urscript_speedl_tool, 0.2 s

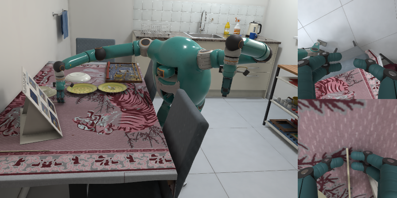R -529 683 1525, 0 100 1, 14 1 -99, 13, tips 0 -16 130, 12 14 131, -12 15 131. L 365 401 1062, 0 100 0, -33 0 -94, 21, tips 0 20 130, 12 -18 130, -12 -18 130. Base. Camera 690, 2 38 92, 100 -6 0

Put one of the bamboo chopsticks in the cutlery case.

speedl(in_tool([0.000, 0.001, 0.015, 0.00, 0.00, 0.00]), a=5) # right
rq_move(229) # right
set_thumb([0.000, 0.000, 0.000]) # right
set_index([0.000, 0.000, 0.000]) # right
set_middle([0.000, 0.000, 0.000]) # right
speedl(in_tool([0.000, 0.000, 0.000, 0.00, 0.00, 0.00]), a=5) # left
rq_move(211) # left
set_thumb([0.000, 0.000, 0.000]) # left
set_index([0.000, 0.000, 0.000]) # left
set_middle([0.000, 0.000, 0.000]) # left
set_base([0.000, 0.000, 0.00])
